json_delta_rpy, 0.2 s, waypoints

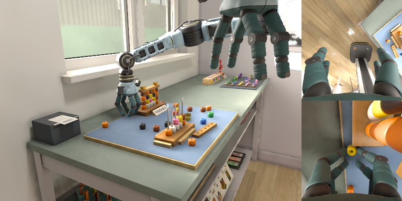R 571 -413 37, 0 0 -100, -70 71 0, 19, tips 19 -17 131, 19 18 131, -19 17 131, -19 -16 131. L 446 185 289, 0 0 -100, 0 -100 0, 112, tips 19 66 131, 19 -66 131, -19 -66 131, -19 66 131. Base. Camera 684 526 337, -21 -94 -26, -97 23 -4

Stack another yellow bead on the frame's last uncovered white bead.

{"right": {"position": {"x": 0.2, "y": 0.0, "z": -0.2}, "grip": 0.03, "thumb": {"thumb_x": 0.0, "thumb_y": 4.0, "thumb_z": -1.9}, "index": {"index_x": 0.0, "index_y": -8.0, "index_z": -3.0}, "middle": {"middle_x": 0.0, "middle_y": -5.3, "middle_z": -1.9}, "ring": {"ring_x": 0.0, "ring_y": 5.5, "ring_z": -1.9}}, "left": {"position": {"x": 0.1, "y": -0.2, "z": -0.1}}}
